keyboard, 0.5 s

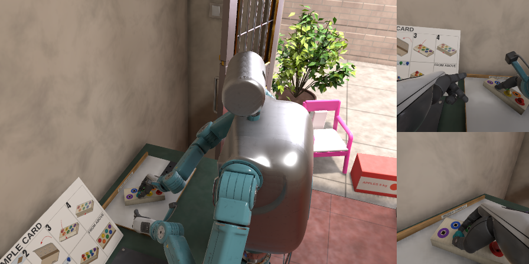R -233 1065 1055, -64 76 -11, -17 0 99, 6, tips 17 31 124, 16 59 126, 7 45 63. L -175 1013 855, 3 71 70, 100 0 -4, 0, tips 52 -87 90, 16 -56 126, 6 -44 74. Base. Camera 1117, 1 58 82, 100 -1 0

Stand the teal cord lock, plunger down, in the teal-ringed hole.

R> d13 r25 w16 q4 z18 thumb -1 -7 0 index -1 9 -1 middle -1 -2 10 L> thumb 1 -2 1
